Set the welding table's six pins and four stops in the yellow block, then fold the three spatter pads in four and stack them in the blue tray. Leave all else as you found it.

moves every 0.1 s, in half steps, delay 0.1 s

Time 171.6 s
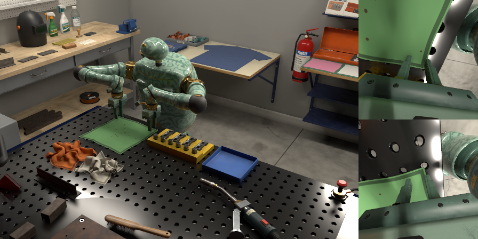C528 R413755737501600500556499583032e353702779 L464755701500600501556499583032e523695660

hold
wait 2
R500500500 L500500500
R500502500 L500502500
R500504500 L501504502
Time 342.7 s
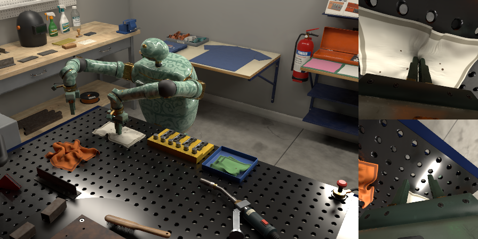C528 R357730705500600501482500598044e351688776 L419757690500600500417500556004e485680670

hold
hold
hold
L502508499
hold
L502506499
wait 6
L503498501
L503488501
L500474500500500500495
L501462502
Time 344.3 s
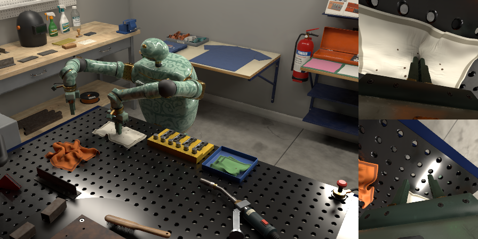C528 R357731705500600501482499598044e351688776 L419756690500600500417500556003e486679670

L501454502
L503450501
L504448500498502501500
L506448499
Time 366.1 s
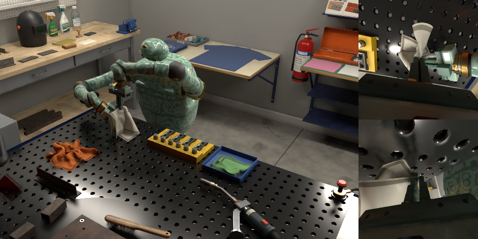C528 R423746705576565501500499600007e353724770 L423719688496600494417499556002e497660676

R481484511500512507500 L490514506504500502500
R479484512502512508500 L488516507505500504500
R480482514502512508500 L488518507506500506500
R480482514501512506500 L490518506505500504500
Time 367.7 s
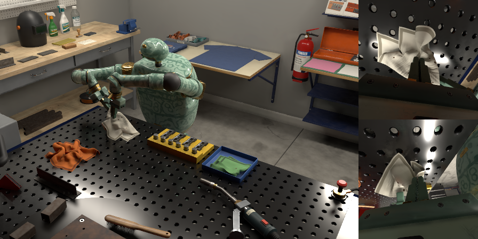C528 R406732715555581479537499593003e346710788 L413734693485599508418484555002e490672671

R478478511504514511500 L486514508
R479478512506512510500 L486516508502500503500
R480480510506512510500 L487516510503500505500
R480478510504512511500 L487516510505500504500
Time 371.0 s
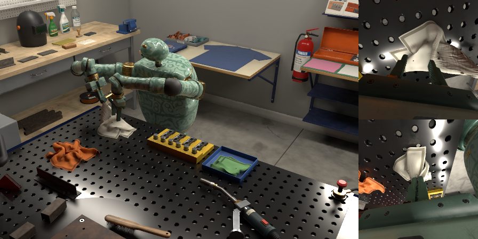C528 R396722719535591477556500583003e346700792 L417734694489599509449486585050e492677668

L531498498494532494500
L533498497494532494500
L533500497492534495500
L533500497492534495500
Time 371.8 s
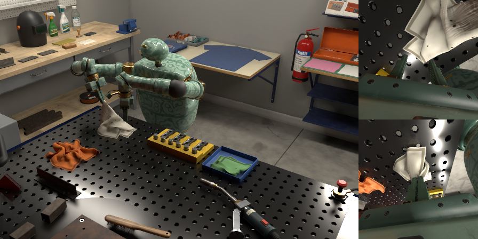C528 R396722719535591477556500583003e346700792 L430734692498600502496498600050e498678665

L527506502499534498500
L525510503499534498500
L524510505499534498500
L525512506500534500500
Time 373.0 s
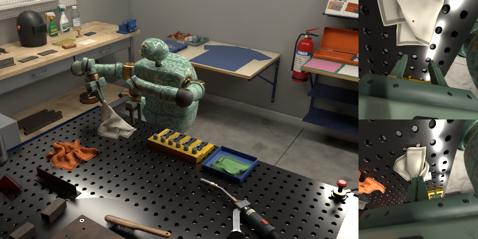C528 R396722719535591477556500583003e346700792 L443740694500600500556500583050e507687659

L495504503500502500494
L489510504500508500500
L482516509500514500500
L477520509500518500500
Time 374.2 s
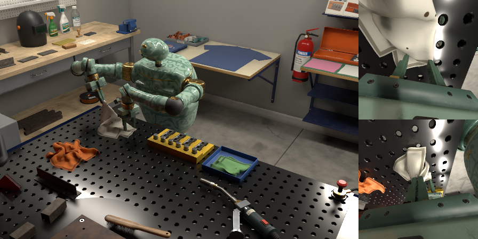C528 R396722719535591477556500583003e346700792 L433754698501600500576500565044e494700660

L501510502
hold
hold
hold
hold
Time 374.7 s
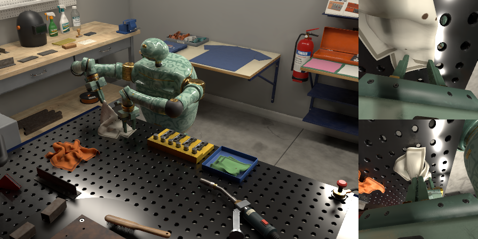C528 R396722719535591477556500583003e346700792 L433757698500600500576500565044e494702660

hold
L500500500500502500490
L500500500500502500490
L501498502500500500490
L501498502500500500490
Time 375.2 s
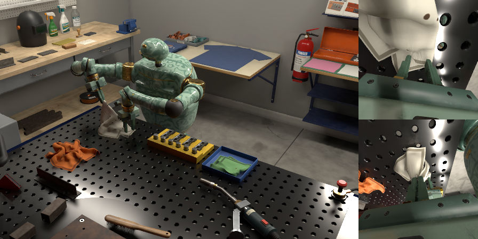C528 R396722719535591477556500583003e346700792 L433757698500600500577500564034e494702660

L501500502500500500490
L500500500500500500490
L501500502500500500490
L501500502500500500493
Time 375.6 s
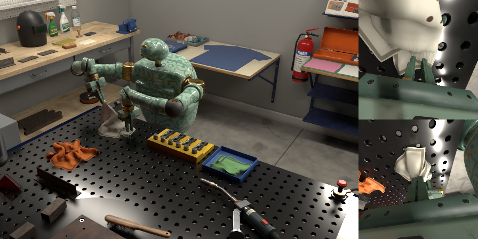C528 R396722719535591477556500583003e346700792 L433757698500600500577500564014e494702660

L501500502500500500493
L500498500500500500495
hold
hold
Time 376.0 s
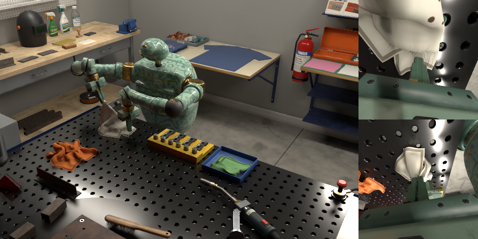C528 R396722719535591477556500583003e346700792 L433756698500600500577500564000e494702660

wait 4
L503494501500500500530
L503486501
L503478501
L500474500498500501524
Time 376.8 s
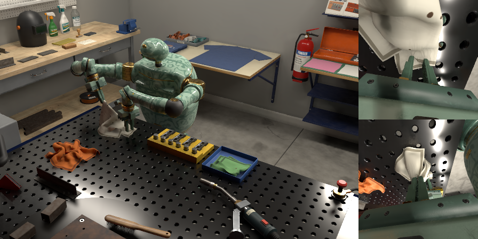C528 R396722719535591477556500583003e346700792 L433755698500600500577500564030e494701660

L497474502
L494474506
L494480506
L493486504
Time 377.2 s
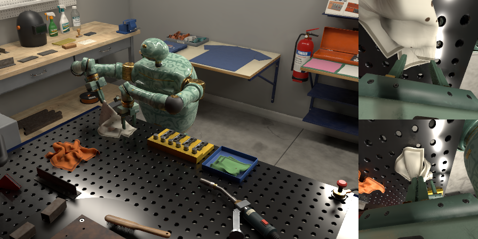C528 R396722719535591477556500583003e346700792 L432750698500600500577500564054e494696661

L497492502
hold
hold
hold
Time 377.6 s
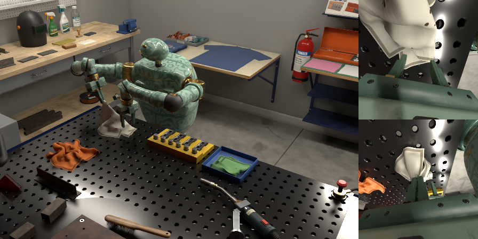C528 R396722719535591477556500583003e346700792 L431748699500600499577500564054e493695662

R502492499499500503500 L503496498501498502500
R502486496499502505500e502480496 L504492495504498502500
R505478492497502507500e504478491 L508490490505496504500
R507470491496500509500 L510488489504496507500
R506464490494500510500 L511484487505496509500
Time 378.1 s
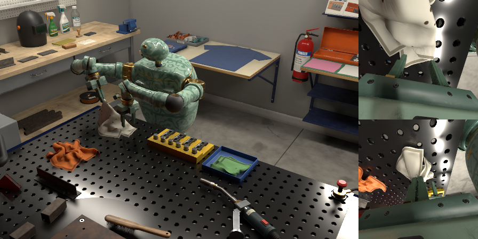C528 R396720718532591475556503583003e346697791 L432747698498600502576500565054e495695660

R506462487496500512500 L512482486507494508500
R506462487496502512500 L513482483507494508500
R508460486494502513500 L513482483508494509500
R509460488494500513500 L511482484506494510500
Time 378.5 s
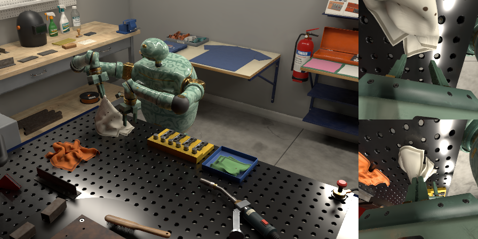C528 R397712716524593472556510582003e348691786 L435743694492600506573502568054e503696658

R507460489496500512500 L511482484505494509500
R506462487496502512500 L511484484507494508500
R506460487494502513500 L510484482508494509500
R506460487494500513500 L509484480508494509500
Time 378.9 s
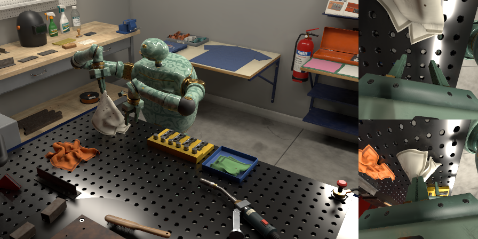C528 R399704713515594469555518581003e351684782 L437740691485598510570503572054e510697656

R506462487494500510500 L507484480508494509496
R504462484493502511500 L503486482509494511500
R503462482493502511500 L500488484514496515500
R506460483493502511500 L499490487515496517500
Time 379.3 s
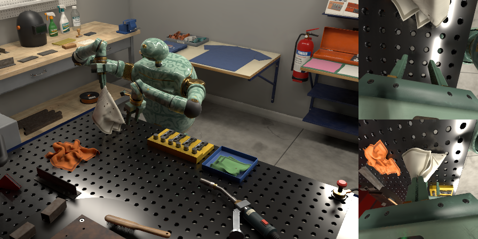C528 R400696710507593464554526580003e354677779 L438737686477596515566504575050e517700655

R505460481492502510500 L496490486515496517500e533538497
R503462482492502510500 L496492486516496519500
R502462480493502511500 L495492487516496519500
R502462480493502511500 L494492485515494517500
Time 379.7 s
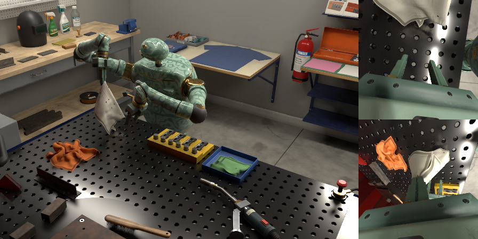C528 R401688705500591460553535578003e358670776 L437735683465590525563503577050e524707654

R504462479492502510500 L494492485515494517500
R502462480492502510500 L494492482516496519500
R502462480492502510500 L494492482516496519500
R502460480492502510500 L495492484516494519500
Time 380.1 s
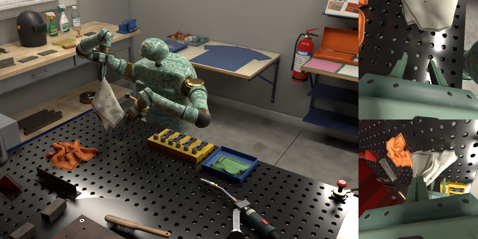C528 R401680701492589455551542575003e363664774 L436734680452581534560502580050e530713655

R502462480494502510500 L494492485513496518500
R503464482494502510500 L494492485512496516500
R502468485493500509500 L495492487514496515500
R501476490494500506500 L497494490510496513500
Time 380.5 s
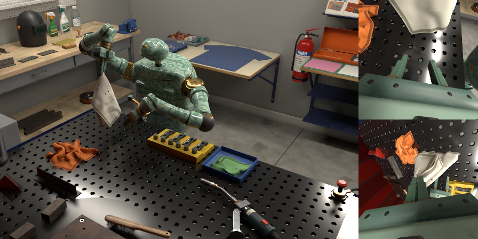C528 R401672696485586451549549572003e368659772 L435732676441571540557501582050e534719656

R500482493496502505500 L498494492507498508500
R502490496
R502496499498500501500 L500498500501500502500
hold
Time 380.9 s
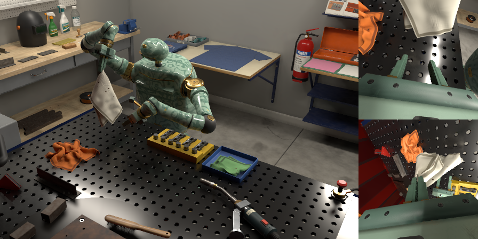C528 R402668694482584449548553570003e371656772 L434731674437565543556500583050e536722656

hold
hold
hold
hold
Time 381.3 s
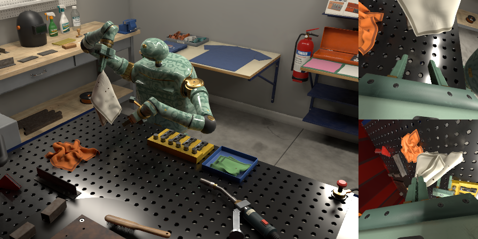C528 R402668694482584449547553570003e371656772 L434731674436564543556500583050e536722657

hold
hold
hold
hold
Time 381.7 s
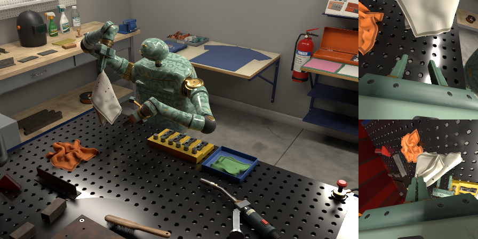C528 R402668694482584449547553570003e371656772 L434731674436564543556500583050e536722657

hold
hold
hold
hold
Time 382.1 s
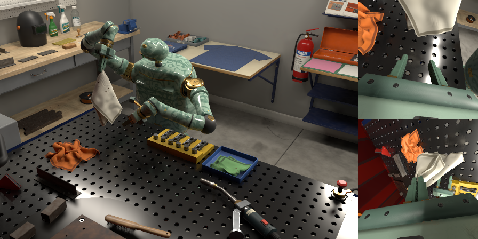C528 R402668694482584449547553570003e371656772 L434731674436564543556500583050e536722657

hold
hold
hold
hold
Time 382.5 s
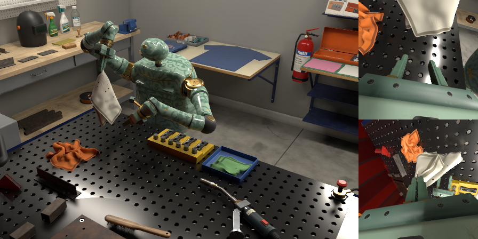C528 R402668694482584449547553570003e371656772 L434731674436564543556500583050e536722657

hold
hold
hold
hold
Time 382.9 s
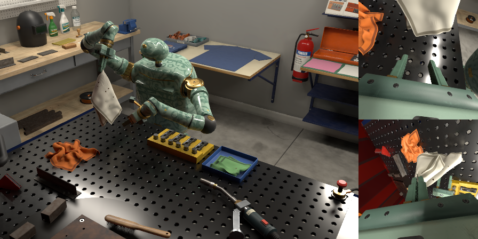C528 R402668694482584449547553570003e371656772 L434731674436564543556500583050e536722657

hold
hold
hold
hold
hold
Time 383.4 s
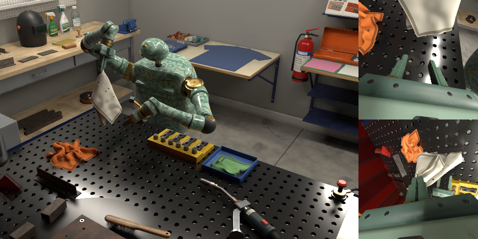C528 R402668694482584449547553570003e371656772 L434731674436564543556500583050e536722657

hold
hold
hold
R500498500500504500500 L499496503500496500506
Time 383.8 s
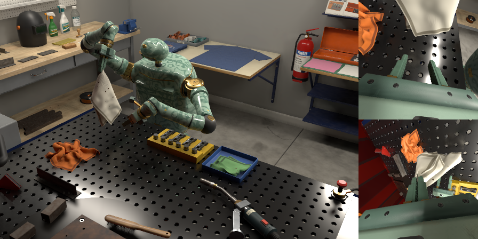C528 R402668694482584449547553570003e371656772 L434731674436564543556500583050e536722657

R497498499500508500500 L497492507500492500500
R496496498500514500500 L495486508499486498500
R495496499500518500500 L493482509501482497500
R493498497500522500500 L493478509501478497500
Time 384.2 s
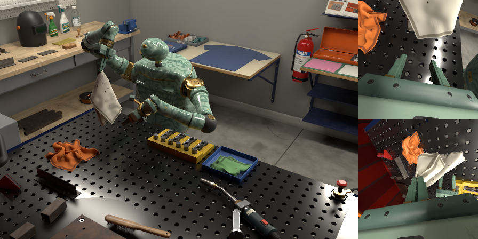C528 R401668694478584451553553566003e372655771 L433729675434565537549500587056e536721656

R493498497498524501500 L493478511499476498500
R492496495498524501500 L493478511499476498500
R493496497500524500500 L493476511499476498500
R493496497500524500500 L493476511499476498500
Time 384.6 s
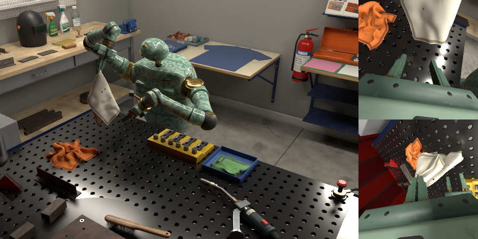C528 R399667693470584455563553556003e375653770 L431725677429566525533499594056e536716656

R493496497500524500500 L493478511501476497500
R493496497498526501500 L492476510501476497500
R493496497498524501500 L493478511499476498500
R493498497500524500500 L493478511499474498500
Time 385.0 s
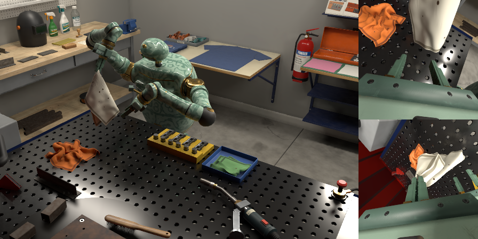C528 R398667692462584461573553543003e380650768 L429720679427567512516499599056e534710655

R493496497500524500500 L494478510499474498500
R493496497501524502500 L494476510501476497500
R493496497500526500500 L494476510501476497500
R493496497498526501500 L494476510499476498500
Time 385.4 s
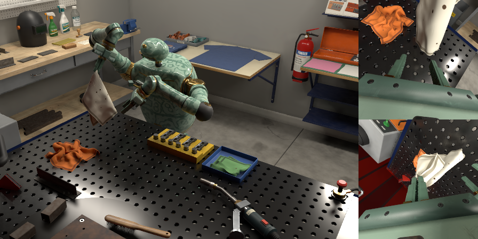C528 R396667691456584469579553530003e385648766 L428715681427569499497499600056e531703655

R493496500498524501500 L493478511499476498500
R493496500500524500500 L496478512501476497500
R495498499500524500500 L496478512501476497500
R495498496501522502500 L496478509499478498500
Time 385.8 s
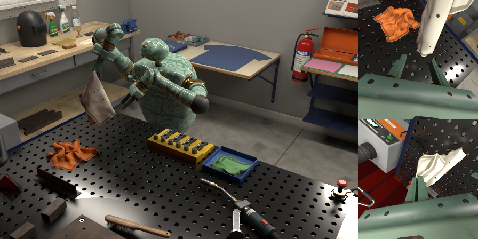C528 R394666690451584477584553514003e390646763 L427710683430570485479499598056e525694655

R496496498499520503500 L496480509499480498500
R497496499498516501500 L498486508499484498500
R498498501500510500500 L499488505499488498500
R498498501500506500500
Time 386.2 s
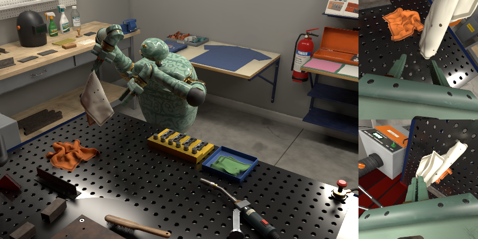C528 R393666689448584484585553503003e395645760 L426707685433570475465500594056e520685657

L499498503
hold
R501500502
L501498502
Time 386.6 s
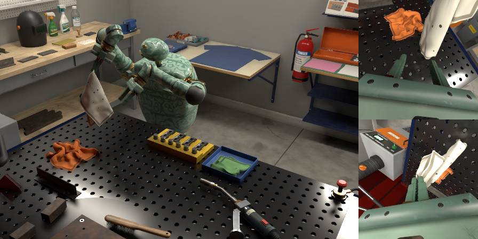C528 R393666689447584485585553501003e396645760 L426707685434571474464500593056e519683658

hold
hold
hold
hold
